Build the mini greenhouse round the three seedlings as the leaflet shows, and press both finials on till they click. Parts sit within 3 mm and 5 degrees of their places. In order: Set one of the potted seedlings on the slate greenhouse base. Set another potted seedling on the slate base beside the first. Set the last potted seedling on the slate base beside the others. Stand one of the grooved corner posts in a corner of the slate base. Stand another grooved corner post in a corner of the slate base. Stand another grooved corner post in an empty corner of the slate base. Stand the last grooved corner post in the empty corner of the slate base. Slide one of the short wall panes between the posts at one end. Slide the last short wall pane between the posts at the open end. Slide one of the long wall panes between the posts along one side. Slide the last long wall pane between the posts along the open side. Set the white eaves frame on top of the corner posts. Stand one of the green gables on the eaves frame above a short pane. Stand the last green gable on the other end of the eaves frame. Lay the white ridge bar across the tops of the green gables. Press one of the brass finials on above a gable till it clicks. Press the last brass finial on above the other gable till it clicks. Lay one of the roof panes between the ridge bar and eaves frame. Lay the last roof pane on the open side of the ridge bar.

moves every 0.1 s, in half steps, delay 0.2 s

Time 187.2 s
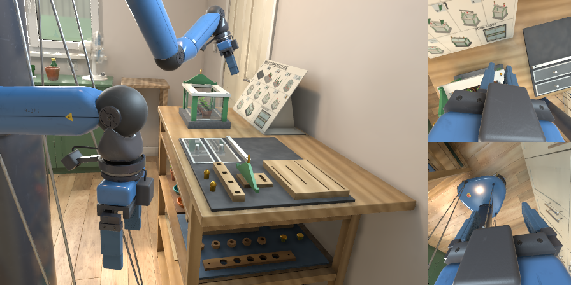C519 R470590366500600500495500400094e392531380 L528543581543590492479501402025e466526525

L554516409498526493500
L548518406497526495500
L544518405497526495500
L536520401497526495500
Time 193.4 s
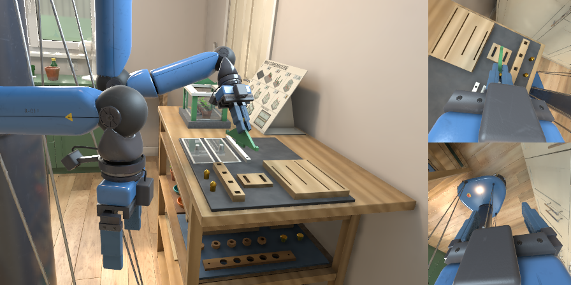C519 R470590366500600500495500400094e392531380 L526565472535576445416500446009e433542478

L481472600502466501500
L481472603500464500500
L481472603500464500500
L478472603502466501500
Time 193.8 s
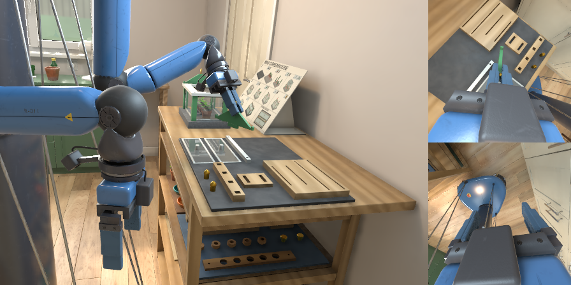C519 R470590366500600500495500400094e392531380 L522558494548576456432500426009e434542476

L480474605502466501500
L480476605500464500500
L480476605500464500500
L477478605502466501500
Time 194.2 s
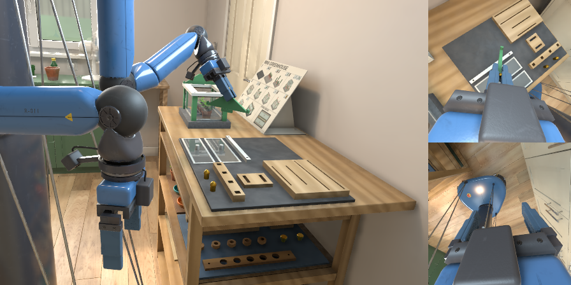C519 R470590366500600500495500400094e392531380 L518552517557576470454500411009e439542480

L477478605502466501500
L477478608500464500500
L476478606500464500500
L476478606502464501500
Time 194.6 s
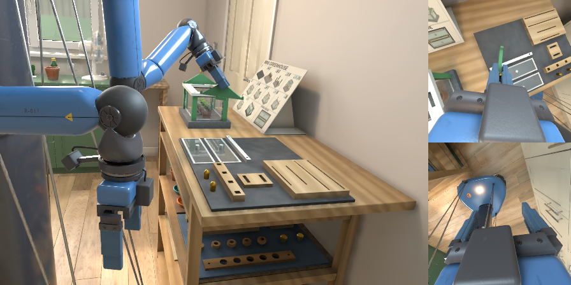C519 R470590366500600500495500400094e392531380 L513547540563576486479500402009e443542489

L475480604502464501500
L477480599501466498500
L478482592501470498500
L481488576502474501500
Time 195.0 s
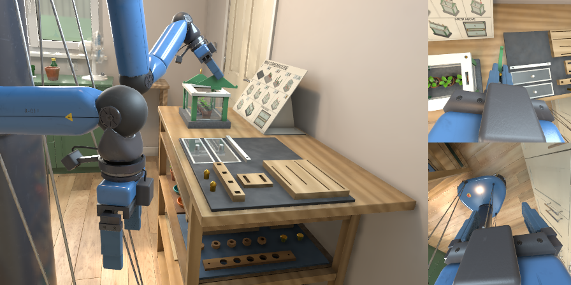C519 R470590366500600500495500400094e392531380 L508543563564577503506499400009e446540499

L487496558502480501500
L491516535500488500500
L496534520500492500500
L498536509
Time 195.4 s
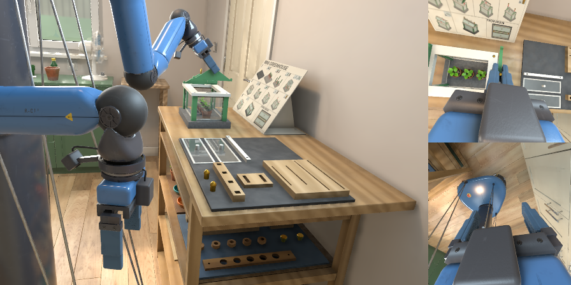C519 R470590366500600500495500400094e392531380 L505541579563577515523500403009e447538505

L499528502
L500518500
L500510500
hold
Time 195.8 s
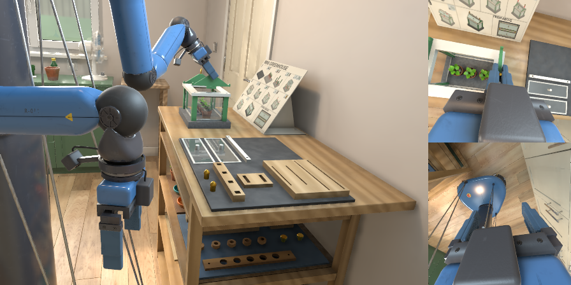C519 R470590366500600500495500400094e392531380 L505548580562577516526500403009e446539503

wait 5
L500500500
hold
hold
L498502499
L498506499501500498500
L500508500
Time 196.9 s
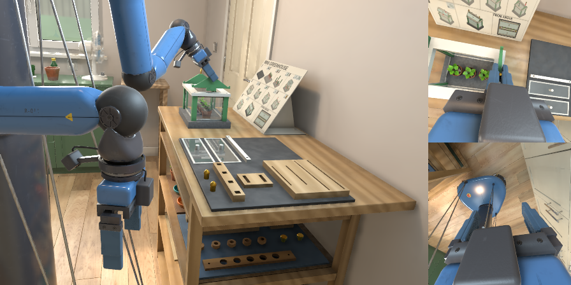C519 R470590366500600500495500400094e392531380 L505549580562577516525500403009e446539502

L500508500
L500508500
L500508500
L500508500
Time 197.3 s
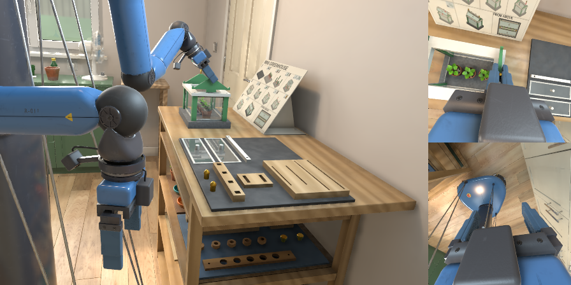C519 R470590366500600500495500400094e392531380 L505551580563576517525500403009e446539501

L500510500
L500510500
L500508500
L498506499
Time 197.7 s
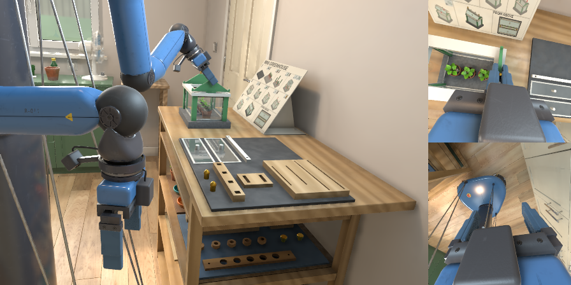C519 R470590366500600500495500400094e392531380 L505553580563576517525500403009e445540500

hold
hold
L500502500500500500500
hold
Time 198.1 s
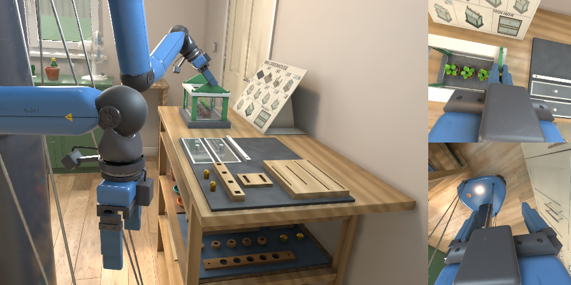C519 R470590366500600500495500400094e392531380 L505554580563576517525501403009e445540500

L500500500
hold
hold
hold
L500500500500500500513
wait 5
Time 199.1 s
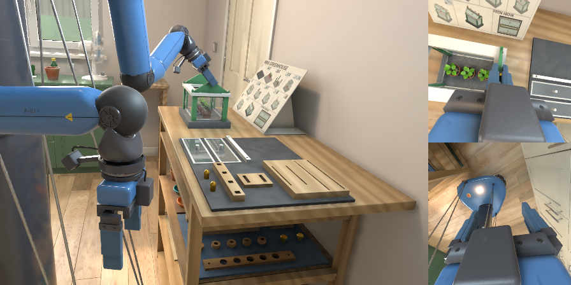C519 R470590366500600500495500400094e392531380 L505554580563576517525501403020e445540500

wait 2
L496488499
L490476496
L486464495
L484456494
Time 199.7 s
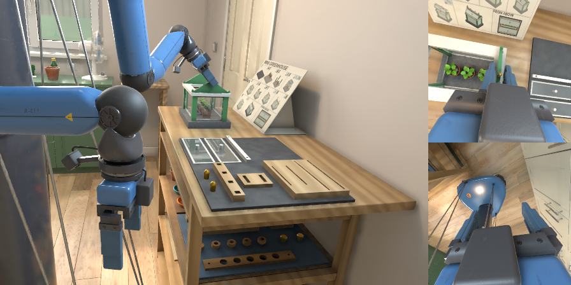C519 R470590366500600500495500400094e392531380 L504552580563576517525501403022e445540501

L486450495
L490448496500500500497
L495450496
L501456493500496500500
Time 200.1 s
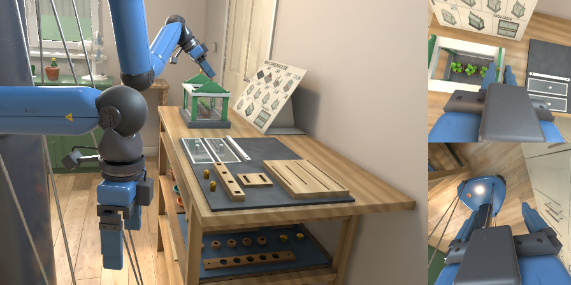C519 R470590366500600500495500400094e392531380 L501542579563576517526501403022e446539504

L506476487499490502500
L510500480499486502500
L515518471499480502500
L519528463500472503500
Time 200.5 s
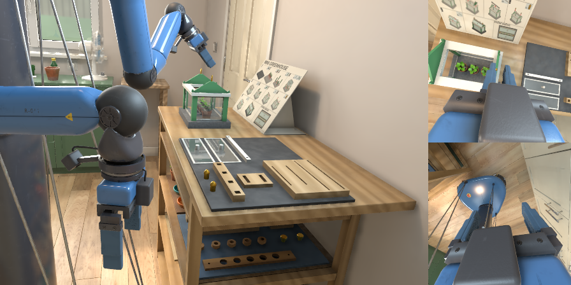C519 R470590366500600500495500400094e392531380 L501535577561576520531501405019e446539503

L521536455499466504500
L522538450497464503500
L522538450497466503500
L522538450497466503500
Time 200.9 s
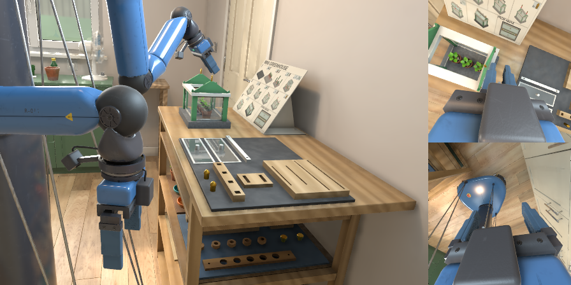C519 R470590366500600500495500400094e392531380 L505542568553578532551501414019e444542489

L522540450497464503500
L522542450496464502500
L522542450496464502500
L521542449496464502500
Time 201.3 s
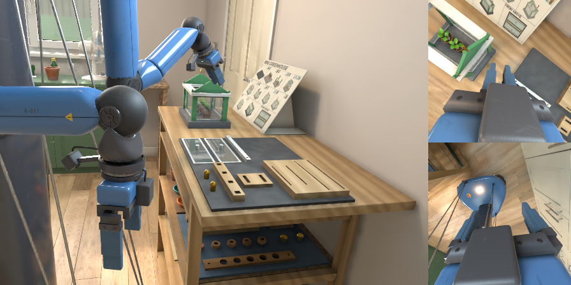C519 R470590366500600500495500400094e392531380 L510551557541580544572501431019e438542479

L521542449496464502500
L521544449496464502500
L522546448496464502500
L522544448494464500500
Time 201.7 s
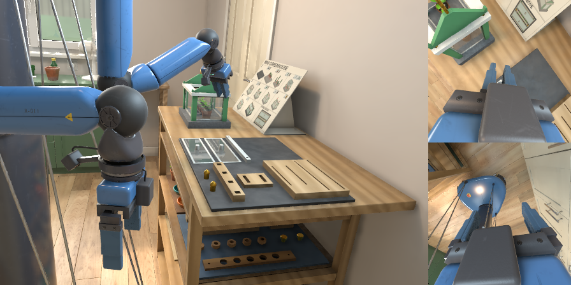C519 R470590366500600500495500400094e392531380 L515560546526582551589501454019e435542478

L522546448494464500500
L522546448494464500500
L521546446496464499500
L521548446496464499500
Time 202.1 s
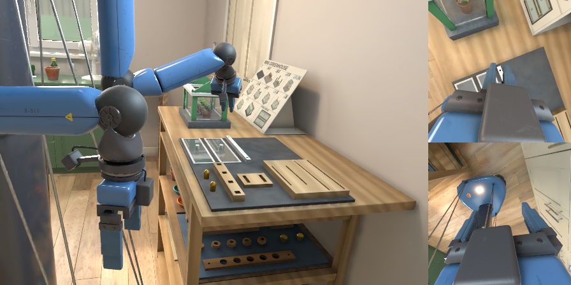C519 R470590366500600500495500400094e392531380 L519571534511584554598501480019e440542480

L521548446493466499500
L522546448493466499500
L520540453496468499500
L517534459496474499500
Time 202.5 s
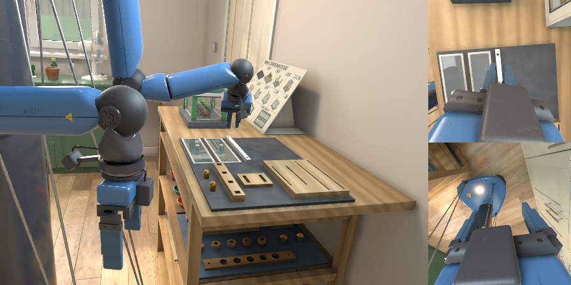C519 R470590366500600500495500400094e392531380 L523581522497585552600500506019e448542481

L512524471496482499500
L507516483498488499500
L502508491
hold
